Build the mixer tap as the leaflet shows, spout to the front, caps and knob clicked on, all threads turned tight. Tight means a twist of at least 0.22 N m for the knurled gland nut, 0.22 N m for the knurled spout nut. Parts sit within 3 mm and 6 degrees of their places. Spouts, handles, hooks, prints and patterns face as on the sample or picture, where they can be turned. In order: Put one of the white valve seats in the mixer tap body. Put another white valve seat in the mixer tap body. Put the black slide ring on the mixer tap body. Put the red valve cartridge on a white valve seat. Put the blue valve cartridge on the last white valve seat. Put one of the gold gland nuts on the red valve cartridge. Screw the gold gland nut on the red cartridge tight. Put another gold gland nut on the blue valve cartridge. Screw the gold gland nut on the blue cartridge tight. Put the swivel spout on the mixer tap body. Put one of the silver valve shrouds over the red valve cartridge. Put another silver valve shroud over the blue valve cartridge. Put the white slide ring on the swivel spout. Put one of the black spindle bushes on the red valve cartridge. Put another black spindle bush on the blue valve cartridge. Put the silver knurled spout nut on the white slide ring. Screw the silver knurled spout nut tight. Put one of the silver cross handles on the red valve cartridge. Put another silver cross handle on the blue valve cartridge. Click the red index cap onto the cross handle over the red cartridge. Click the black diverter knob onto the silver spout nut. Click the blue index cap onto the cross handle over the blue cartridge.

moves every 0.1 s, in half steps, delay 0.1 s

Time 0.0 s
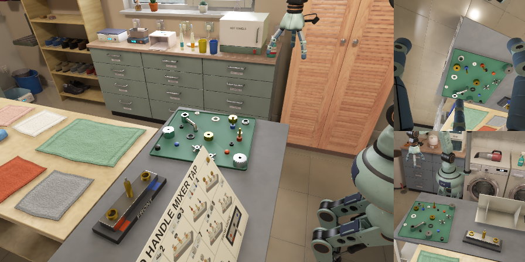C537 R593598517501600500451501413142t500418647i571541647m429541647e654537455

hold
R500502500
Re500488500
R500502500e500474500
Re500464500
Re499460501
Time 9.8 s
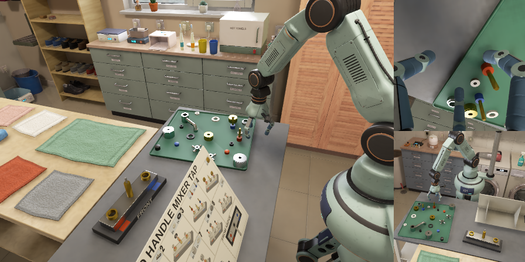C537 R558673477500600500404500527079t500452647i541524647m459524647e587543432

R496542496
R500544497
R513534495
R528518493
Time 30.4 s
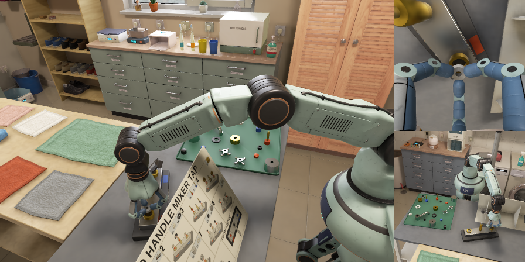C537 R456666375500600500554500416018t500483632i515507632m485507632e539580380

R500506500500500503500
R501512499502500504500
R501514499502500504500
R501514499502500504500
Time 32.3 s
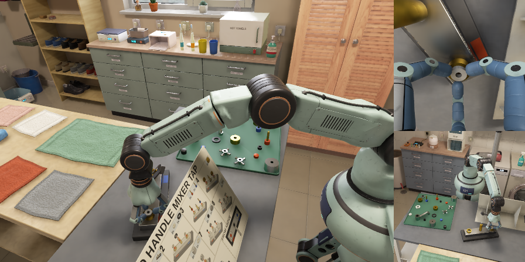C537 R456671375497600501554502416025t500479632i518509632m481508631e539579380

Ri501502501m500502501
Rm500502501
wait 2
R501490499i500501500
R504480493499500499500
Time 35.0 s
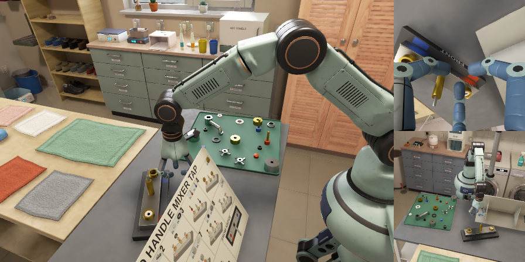C537 R482654407499600500513500401029t500477633i519511632m481511632e559550397

R554504613501540499500
R552508612501540499500
R551508614500540500500
R548510614500540500500
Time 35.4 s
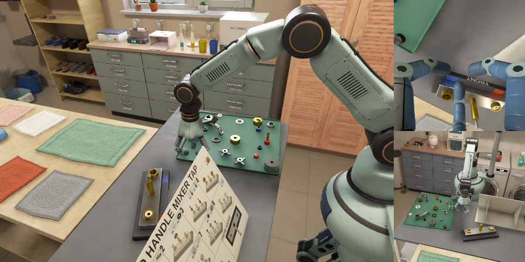C537 R494655432500600500483500401029t500477633i519511632m481511632e564547408

R547514615501540499500
R544516615501540499500
R543516617501542499500
R540516617501542499500
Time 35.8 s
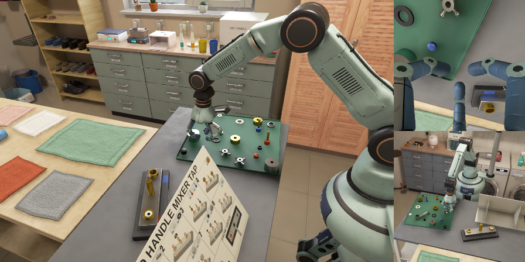C537 R505658457500600500453500412029t500477633i519511632m481511632e567550420

R540520617500540500500
R538522616501538501500
R535522616503538500500
R534524617501538499500
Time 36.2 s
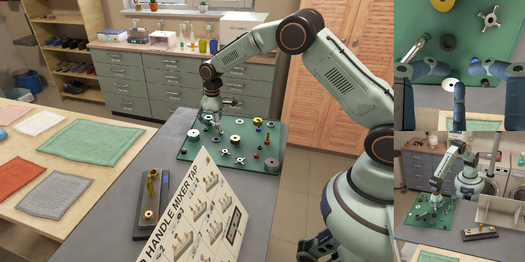C537 R514662483500600500429499430029t500477633i519511632m481511632e569558434

R531526617500536500500
R528526618501534501500
R527528616503532500500
R524528608501530499500
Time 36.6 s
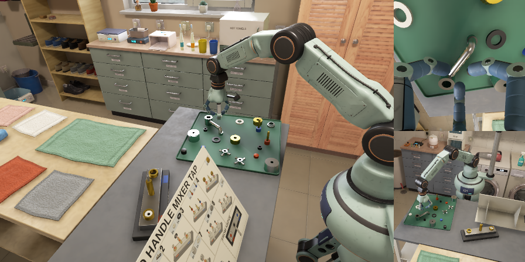C537 R521668509500600500412500452029t500477633i519511632m481511632e571574449

R519528595500528500500
R513524569501526501500
R508520545501522501500
R501510523503514500500
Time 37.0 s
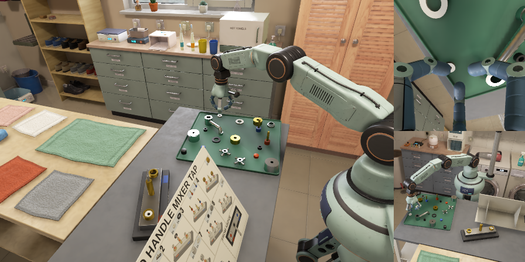C537 R525673526500600499405500470029t500477633i519511632m481511632e573590457

hold
R500500500
hold
hold
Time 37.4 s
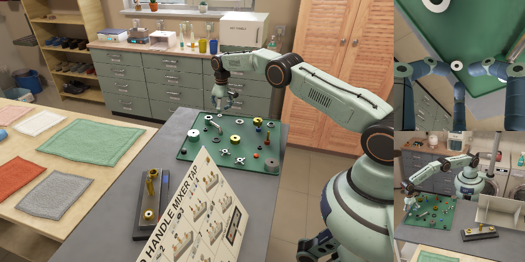C537 R525674529500600500403500476029t500477633i519511632m481511632e573595459

R503510500
R508524497
R511536497
R511540497
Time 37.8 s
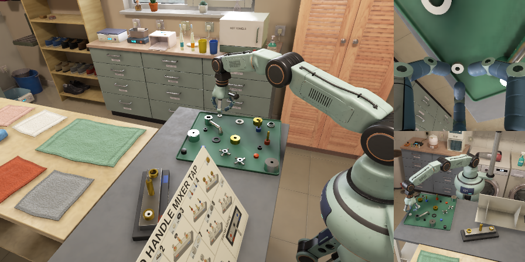C537 R526677529500600500403500476029t500477633i519511632m481511632e573594459

R506534497
R503526497
R500514492
R498504487
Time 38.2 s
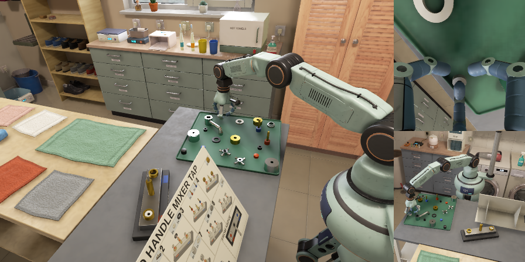C537 R528685528500600500403500475029t500477633i519511632m481511632e573595459

R496502486m499500501
R497498489
R498488493
R497478500
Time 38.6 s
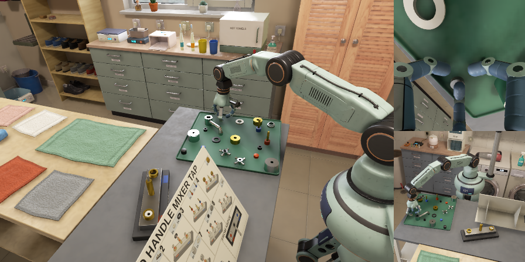C537 R527684525500600500403500475029t500478633i519511632m481511632e573592458

R489468512499500501500
R481466521
R481476521
R487488515
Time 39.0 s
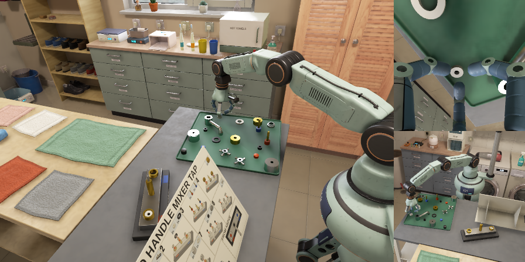C537 R524678528500600500403500475029t500478633i519511632m481511633e572597459

R493494507
hold
hold
hold
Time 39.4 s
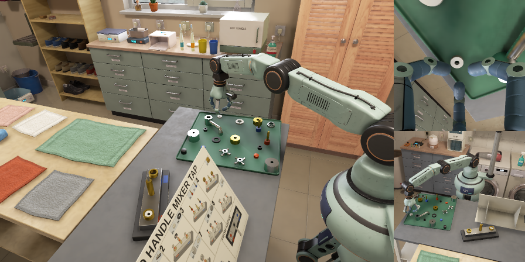C537 R523677530500600500403500476029t500478633i519511632m481511633e572601459

R500514503
R502526504
R503534506
R502536504
